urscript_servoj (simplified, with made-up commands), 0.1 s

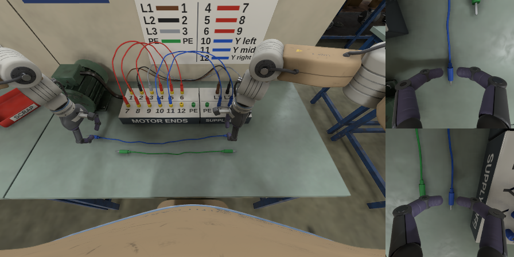R joints 85 17 -98 84 -74 -2 155, 408 -136 47, -1 11 -99, 100 2 -1, 22, tips 0 -20 130, 0 19 131. L joints 94 50 -118 85 -61 10 118, 404 387 35, -1 -12 -99, -99 14 0, 22, tips 0 20 130, 0 -19 130. Torso joints 510. Base. Head 0 57. Camera 91 1 566, 54 0 -84, 0 -100 0
right: servoj([1.4850, 0.3021, -1.7074, 1.4684, -1.2956, -0.0337, 2.7076])
right: rq_move(210)
right: set_thumb([0.000, -0.020, 0.130])
right: set_index([0.000, 0.019, 0.131])
left: servoj([1.6492, 0.8728, -2.0584, 1.4861, -1.0729, 0.1725, 2.0578])
left: rq_move(211)
left: set_thumb([0.000, 0.020, 0.130])
left: set_index([0.000, -0.019, 0.130])
set_torso([0.510])
set_base([0.000, 0.000, 0.0000])
set_head([-0.0009, 0.9986])

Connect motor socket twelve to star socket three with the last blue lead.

right: servoj([1.4509, 0.1976, -1.7686, 1.3621, -1.3095, -0.0838, 2.7059])
right: rq_move(209)
left: servoj([1.6139, 0.8199, -2.0713, 1.5026, -1.0754, 0.0612, 2.1241])
